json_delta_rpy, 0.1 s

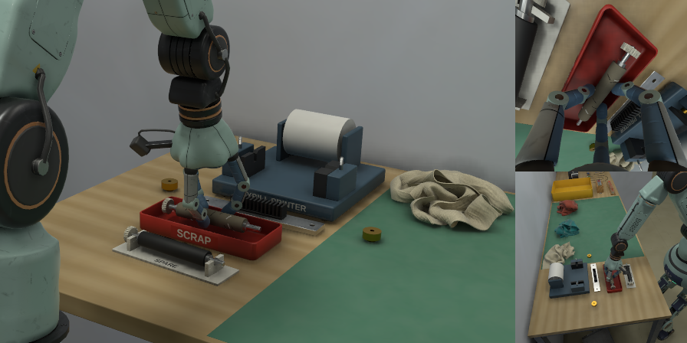R 407 -119 36, 18 -7 -98, 94 -30 19, 29, tips 0 -19 149, 22 14 147, -19 13 147. Base. Camera -737 -372 519, 93 15 -34, 17 -98 4

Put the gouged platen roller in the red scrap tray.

{"arm": {"position": {"x": 0.5, "y": -0.3, "z": -2.7}, "grip": 0.10}}
